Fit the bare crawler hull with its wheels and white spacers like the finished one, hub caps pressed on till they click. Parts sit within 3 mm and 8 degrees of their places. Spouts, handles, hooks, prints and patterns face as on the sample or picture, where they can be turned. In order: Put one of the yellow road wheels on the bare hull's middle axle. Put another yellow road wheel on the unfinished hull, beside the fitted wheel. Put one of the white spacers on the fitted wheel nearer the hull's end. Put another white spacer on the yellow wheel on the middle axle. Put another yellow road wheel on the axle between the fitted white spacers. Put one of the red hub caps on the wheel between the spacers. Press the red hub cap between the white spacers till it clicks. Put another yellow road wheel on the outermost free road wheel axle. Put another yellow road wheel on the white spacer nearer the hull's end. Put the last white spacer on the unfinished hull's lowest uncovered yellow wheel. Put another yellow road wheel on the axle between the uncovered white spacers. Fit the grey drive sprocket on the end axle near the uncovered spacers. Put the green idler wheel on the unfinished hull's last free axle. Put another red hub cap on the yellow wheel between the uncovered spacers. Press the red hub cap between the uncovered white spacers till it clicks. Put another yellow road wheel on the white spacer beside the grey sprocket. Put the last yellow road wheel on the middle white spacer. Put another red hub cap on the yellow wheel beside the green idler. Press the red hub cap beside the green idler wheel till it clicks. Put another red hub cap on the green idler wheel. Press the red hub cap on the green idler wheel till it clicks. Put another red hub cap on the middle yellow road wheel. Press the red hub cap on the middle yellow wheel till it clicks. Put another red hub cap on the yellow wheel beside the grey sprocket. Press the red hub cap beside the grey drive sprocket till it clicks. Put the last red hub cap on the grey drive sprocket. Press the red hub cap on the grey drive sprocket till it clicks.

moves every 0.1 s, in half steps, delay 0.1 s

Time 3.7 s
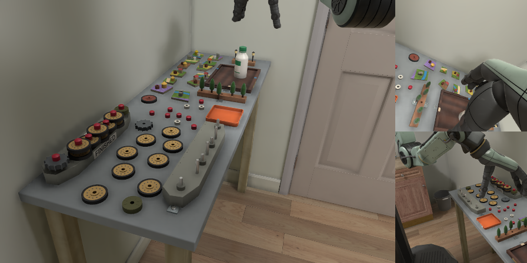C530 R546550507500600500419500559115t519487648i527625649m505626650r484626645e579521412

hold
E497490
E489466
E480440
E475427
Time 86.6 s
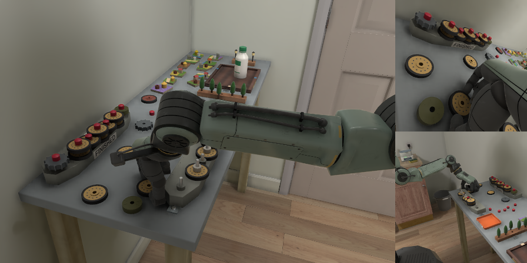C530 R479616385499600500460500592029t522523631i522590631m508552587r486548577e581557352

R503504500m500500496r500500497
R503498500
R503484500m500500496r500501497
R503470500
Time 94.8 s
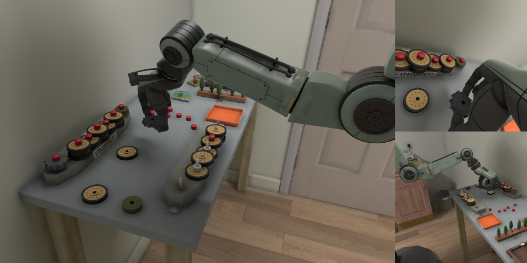C530 R478599423500600501448499585026t522525629i522587631m508553577r486551568e577555362

R533502414499474498500
R535502412499474498500
R535502412497474500500
R535502412497474500500
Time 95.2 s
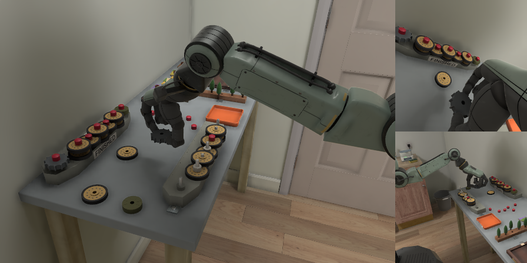C530 R485598406500600501434499575026t522525629i522587631m508554576r486551568e587558356

R533500414500474500500
R533502416500474500500
R530506426497476500500
R525508439497482500500
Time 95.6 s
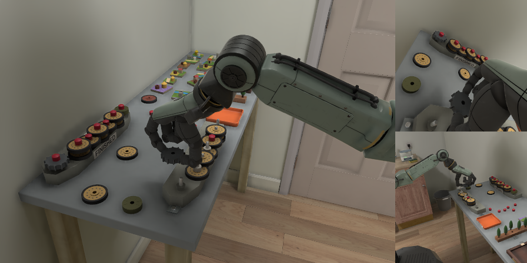C530 R494599386500600501419499559026t522525629i522587631m508554576r486551568e604560350

R514510462497488500500
R506510481
R502506493499498498500
hold
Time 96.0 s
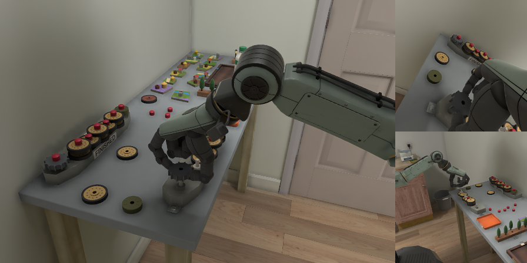C530 R496600379500600500415500553026t522525629i522587631m508554576r486551568e607560349

hold
R500502500t500505499i501492498
R498506501t500510497i502488496m500500501r500500501
R498508501t501515496i503484494
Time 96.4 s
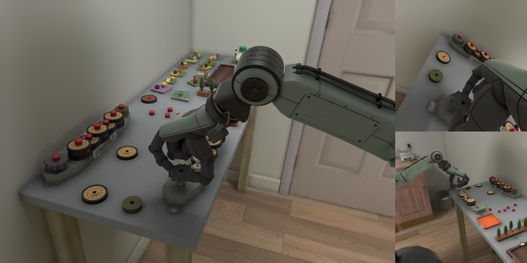C530 R496601378500600500415500553026t522525629i522586631m508554576r486551568e607560349

R500506500
R500506500t500516495i502483493m500500499r500500499
R500508500
R500510500
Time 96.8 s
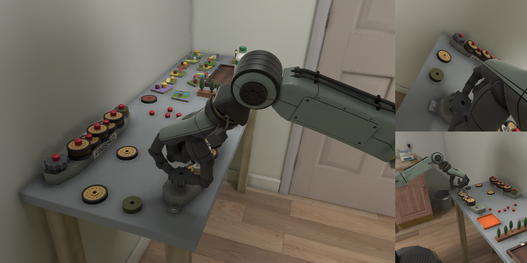C530 R496603378500600500415500553026t523525629i522586631m508554576r486551568e607560349

R502514499
R502518499
R502522499
R502526499
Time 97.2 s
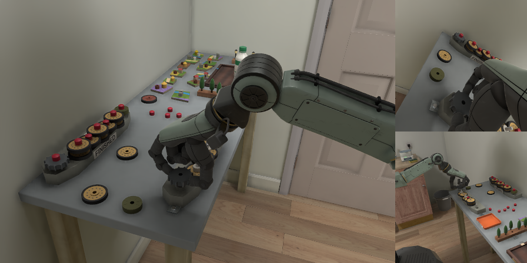C530 R496604378499600500415499553025t522525629i522585630m508554576r486551567e607560349

R502530499
R501526502t501513498i502486496
R503526500
R503524500
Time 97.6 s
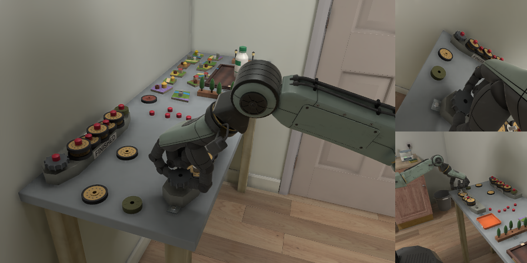C530 R496606378499600500415499553022t521527628i523583628m508554576r486551567e608560349

hold
hold
R502520499
hold
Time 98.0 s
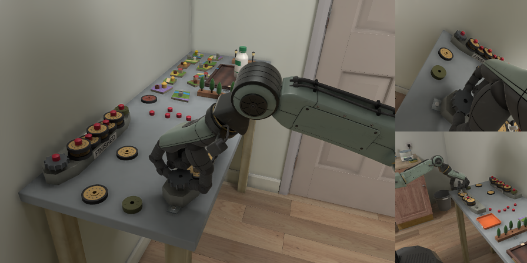C530 R496606378499600500415499553022t521527628i523583628m508554576r486551567e608560349

R502526499
R502530499
hold
R502522499
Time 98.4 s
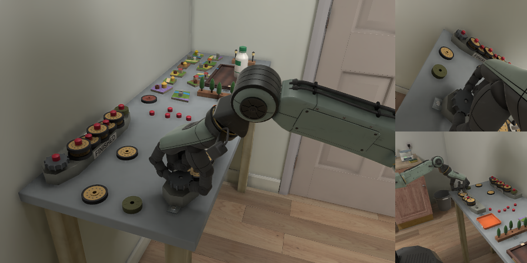C530 R496608378499600500415499553022t521527628i523583628m508554576r486551567e608560349

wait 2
R502518499t502510497i501490498
R502516499t501503499i501496499
R502512499t500499500i500499500
R500508500i500500501
R500504500t500498500i500500501
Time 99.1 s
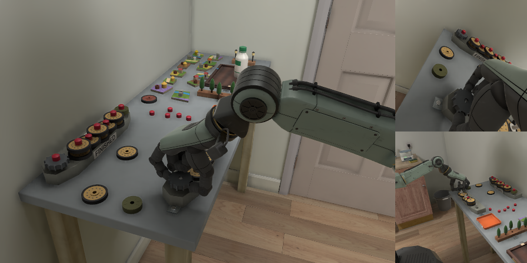C530 R496608378499600500415499553023t521527628i523584628m508554576r486551567e608560349

R500498500t500499500
R500494500t499497500i499502500
R500490500t498496503i499503502
Rt498496503i499503502
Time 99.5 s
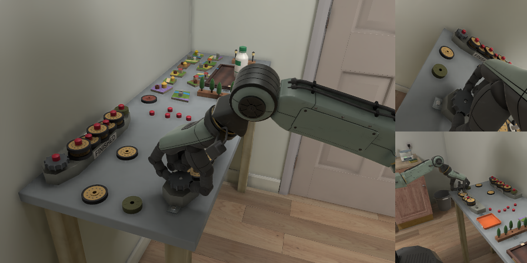C530 R496607378500600500415500553026t521524629i523586629m508554576r486551567e608560349

hold
Rt501500500m500499503r500499502
R500500500i500501501m500499507r500499506
R500498500t502501499i500502501r500498509
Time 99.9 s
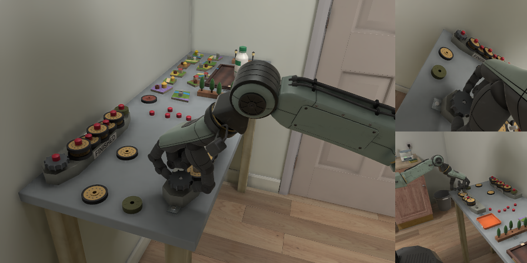C530 R496606378500600500415500553032t519521631i522589631m508554576r486551568e608560349

R500484500m500500507r500498508
R500472500t501500500m500500507r500499506
R500470500r500499504
R501476502t501502498i500499499m500500504
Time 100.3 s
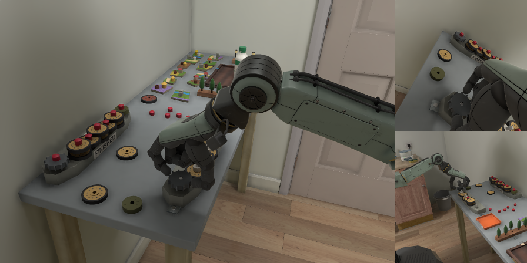C530 R496602378500600500415500553031t521522631i522590632m508553587r487549578e607560349

R502484503t501505498i500495499
R504490505t501509498i501492499
R502498506t500510500i501490500
R501504504t500502500i500498499m500500499r500500499
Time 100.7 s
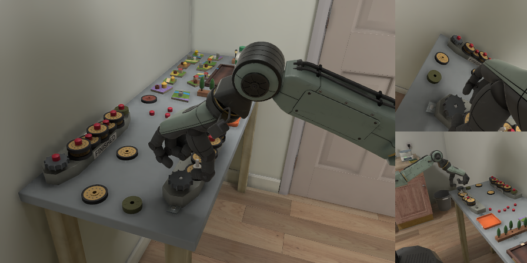C530 R497599379500600500415500553022t522528629i522585631m508553589r487548580e607560349

R501508502t500497500i500499500m499500500r500501500
R500510500t500499500i500498500
R500510500t500502500m500500501r500500501
R500510500t500504500
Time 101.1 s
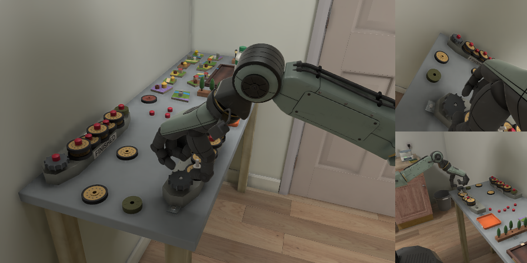C530 R497601379500600500415500553019t522529629i523581631m507552589r487549579e607560349

R500510500t500500499
R500510500t500502499i500497499m500500499r500500498
R500512500t501500500i500499500m499500500r500500499
R502516499t500500501m499500500r500500501
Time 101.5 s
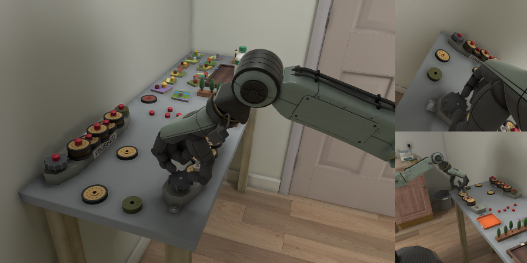C530 R497603380500600500415500553015t522531628i523578630m508552589r487548579e608560349

R504520499t500501500i500499500m500500499r500500499
R504524499t500503500i500497500m501500496r500500496
Rr500500496
R503520498m500500496r500500496
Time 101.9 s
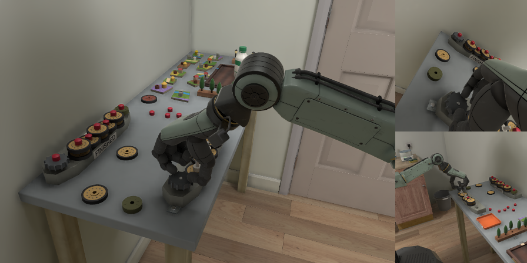C530 R497603380499600500415499553012t522533627i524576628m508552588r487548578e608560349

Rt501501501m500500496r500500497
Rt501500502i500502502m500500496r500500497
R503514498t501499502i499503502m500500496r500501497
R502504499m500500499r500501499
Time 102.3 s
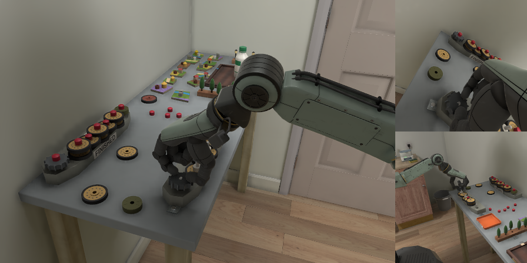C530 R497604380499600500415499553008t522536626i524574628m508552582r487548573e608560349

R500494497t500497502i499503502m500500502r500501501
R496490495i499503502m500500504r500500503
R494492492m500500504r500500503
R496500495i500502501m500500507r500499506
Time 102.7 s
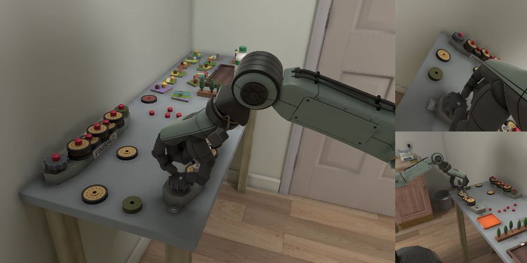C530 R496602379500600500415500553012t522534628i523578630m508552584r487549574e607560349

R499506498
R500510500500504500500r500499504
R502514499500510500500
R503518498500512500500
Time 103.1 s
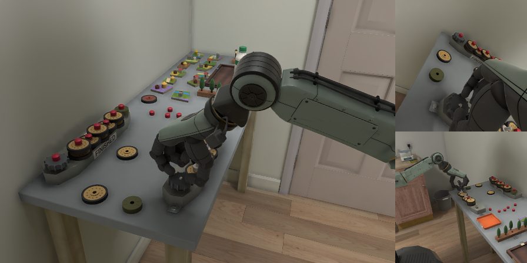C530 R496603378500600500416500554013t522534628i524578630m508552590r487548579e607560349

R504524499500512500500i499501501
Rt501499501
Rt501499502i499502502
R506520501499502496500i499502503
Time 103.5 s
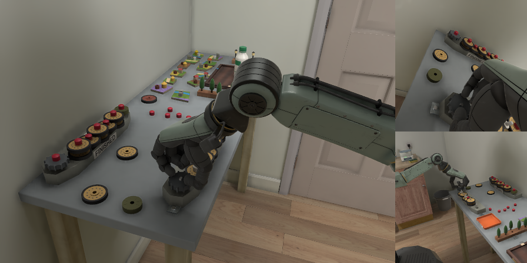C530 R496604378498600500420498560012t522535627i523578629m508552590r487548580e607560349

Rt501498503
Ri499502503
R504516499i499503503
R503506500t501497503
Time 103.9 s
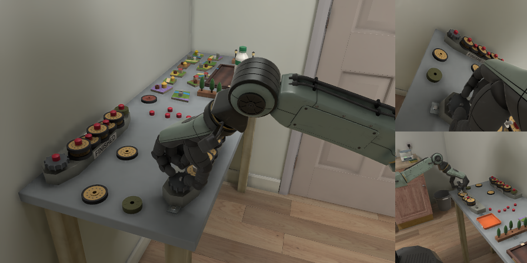C530 R496604378499600500420499561011t522535628i523578629m508552590r487548580e607560349

R502496503t501497503i499503503
R505492504t500496503i499503503
R505494504
R504500502t499501499i500499499
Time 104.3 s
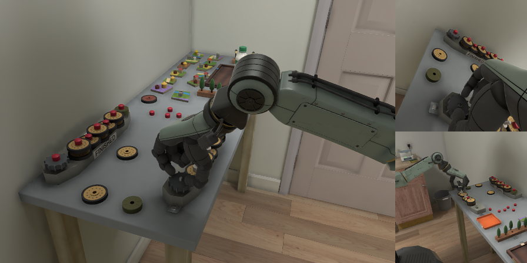C530 R497603379500600500421500561016t523532631i523581633m508552590r487548580e607560349

R501508502
R500512500t500502498i501498498
R502514499500502500500t500501499
R503520498i500499499
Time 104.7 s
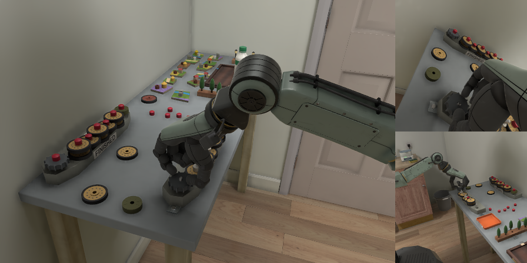C530 R497604379500600500421500561014t522533629i523579630m508552590r487548580e607560349

R503522498t500501500
R504520499499502498500
Ri500500502
R504518499500500497500
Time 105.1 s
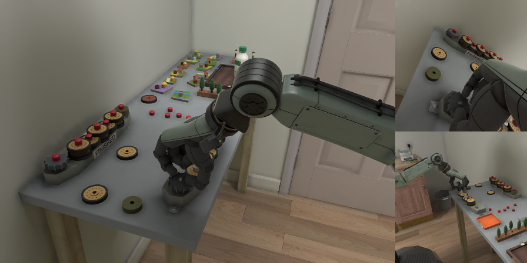C530 R497604379499600500421499562012t522534627i524578628m508552590r487548580e608560349

Rt501499502
Ri499501503
R502508499i499501504
R500498500t501498503i499502504
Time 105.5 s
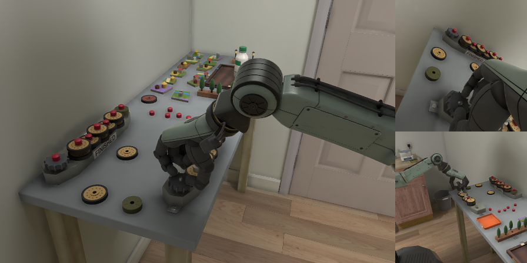C530 R497604379499600500421499562011t522535627i524578629m508552590r487548580e608560349

R500486500
R500478500t500498501i499504502
R496480498t499495500i499505500
R488488497t499493499i499507498
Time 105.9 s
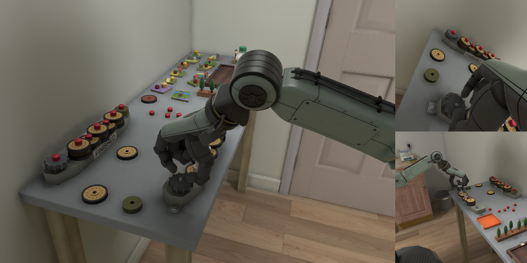C530 R497601379500600500421500562015t523532630i523581632m508552590r487548580e607560349

R462494488500498500500t499492500i499506498
R436500480t500496499
R417510474500496500500
R411520473t500500499
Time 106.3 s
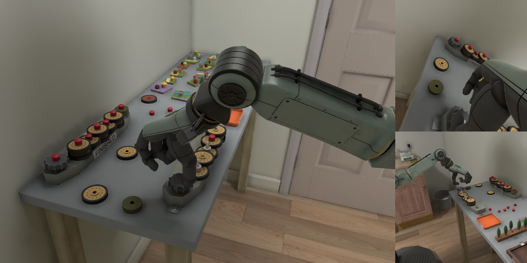C530 R487600376500600500421500561026t522525629i522587631m508552590r487548580e599560350

R430526479500498500500
R455524486
R478514494500498503500
hold
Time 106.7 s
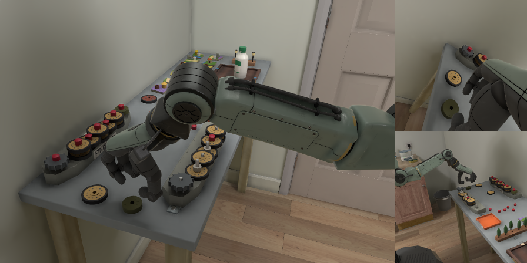C530 R473606371501600500419500559026t522525628i522588631m508552590r487548580e585558351

hold
hold
R501524502
R501546502
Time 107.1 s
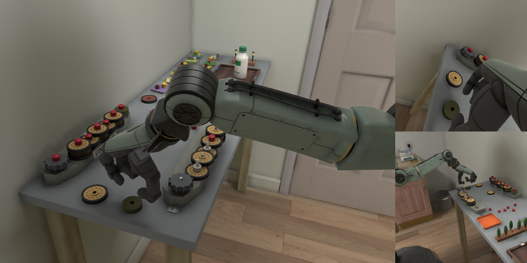C530 R473606371500600500419499559026t522525628i522588631m508552590r487548580e585558351

R503548500
R500538500500500500500t500502500i500498500
R500526500t500505500i501495500
R500514500i501495500
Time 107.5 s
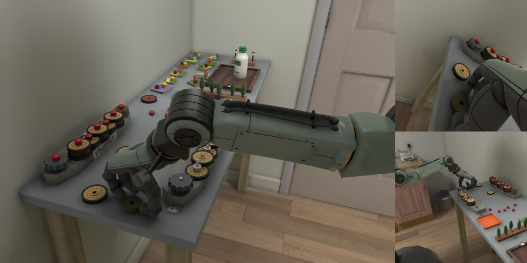C530 R473616372500600500419500559024t522527629i522586630m508552590r487548580e586558351

Rt500504500i500495500
Rt500498500i499500500
Rt500499500i500498500m500500499r500500499
Rt501502499i501496499m500499496r500500496
hold
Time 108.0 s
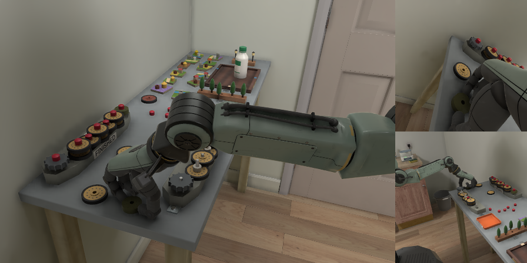C530 R473616372500600500419499559021t522528629i523583630m508552589r487548578e586558351

Rt501504499i501496499m500500496r500500496
R503498500t500504499i500496499m500500496r500500497
R503492500m500500496r500500497
R500482500m500500496r500500497
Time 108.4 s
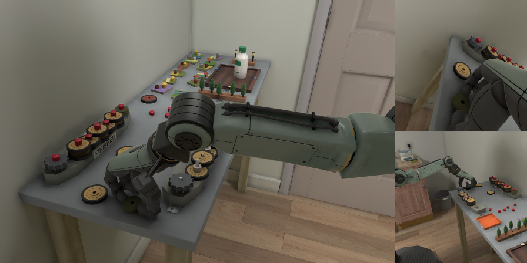C530 R473616372500600500419500559019t523529628i523582630m508552584r487548574e586558351

R502472503i501495499m500500496r500501497
R512458516500494500500
R522448533500486500500m500500496r500501497
R536444556500480500500
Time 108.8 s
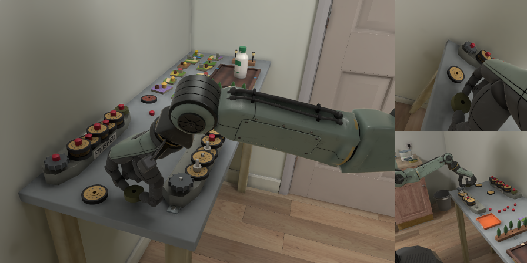C530 R475609374500600500417500556019t523530628i523582630m508552579r487549571e587559351

R546446576500474500500
R553460583499470498500m500502499r500501498
R554472584499470498500
R555488586502470499500
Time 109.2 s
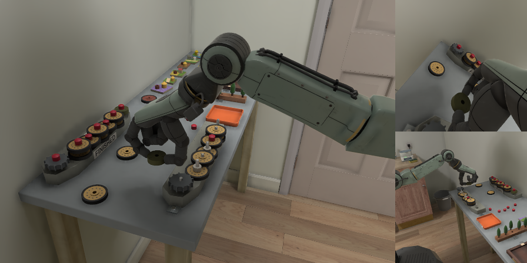C530 R487598393500600499407500536019t523530628i523582630m508553576r487550568e594559354

R554498587502468499500m500501499r500502499
R553500585500468500500
R553500585500470500500
R555502586502470499500
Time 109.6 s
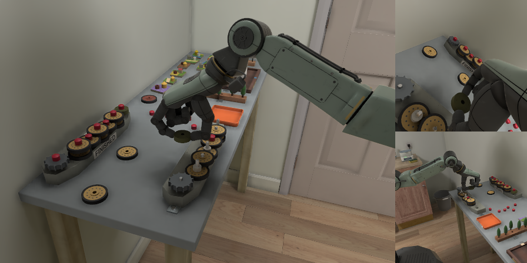C530 R497597409499600499401499515020t523530628i523582630m508554576r487552567e595559358

R555500586502468499500
R554500584500468497500
R551500584500470497500
R547506577502472499500
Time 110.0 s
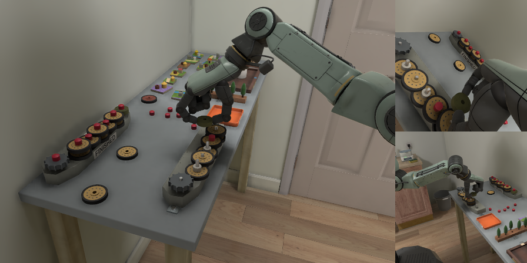C530 R509597428499600500400499491020t523530628i523582630m508554576r487552567e591558368

R541512566502476499500
R529514543500484497500
R515514521
R505510506502498499500
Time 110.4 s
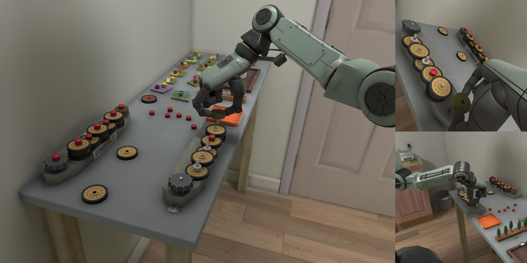C530 R517600441500600500403500476020t523530628i523582630m508554576r487552567e589554380

hold
hold
R498504501
R500506503
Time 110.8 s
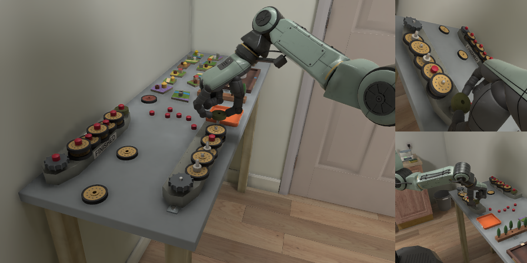C530 R517601441500600500403500475020t523530628i523582630m508554576r487552567e588554380

R500510503
R500512500
R500514500
R500516500
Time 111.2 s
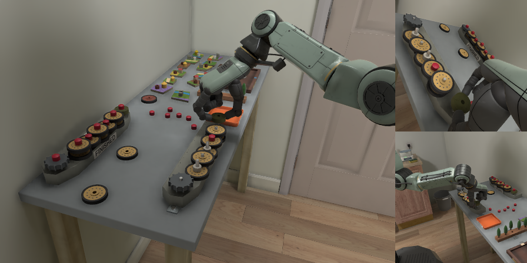C530 R517603441500600500403500475020t523530628i523582630m508554576r487552567e588554380

R500514500
R500512500t499502500i500496499
R500510500t500501500i500499500
R500506500t500499500i500501500
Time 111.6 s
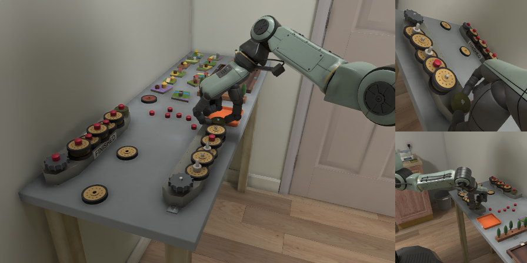C530 R517607442500600500403500475020t522529629i523582630m508554576r487552567e589554380

R500502500
Rt500499500
Rt500499500i500501500
Rt500496500i500503500
Rt500495500i500504500
